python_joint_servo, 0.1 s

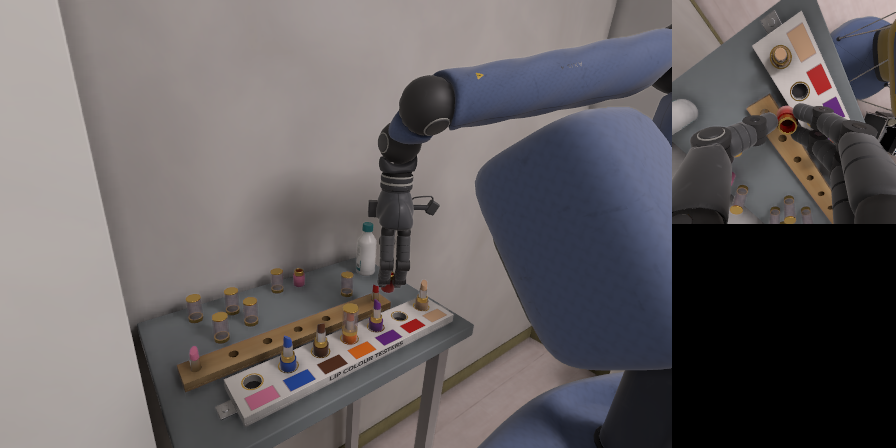R joints 151 33 -117 126 -67 46 24, 533 -117 103, -2 1 -100, -91 41 2, 16, tips 0 -19 176, 15 20 178, -15 20 178. Torso joints 316. Base. Camera -24 258 469, 85 -39 -37, -41 -91 2
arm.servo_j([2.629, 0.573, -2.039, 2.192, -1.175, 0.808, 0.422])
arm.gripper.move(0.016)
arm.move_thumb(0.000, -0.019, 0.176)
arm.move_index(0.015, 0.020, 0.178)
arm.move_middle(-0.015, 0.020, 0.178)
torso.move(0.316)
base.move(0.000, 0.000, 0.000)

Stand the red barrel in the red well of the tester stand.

arm.servo_j([2.625, 0.607, -2.033, 2.262, -1.155, 0.809, 0.386])
arm.gripper.move(0.002)
arm.move_thumb(0.000, -0.011, 0.173)
arm.move_index(0.015, 0.014, 0.177)
arm.move_middle(-0.015, 0.013, 0.176)
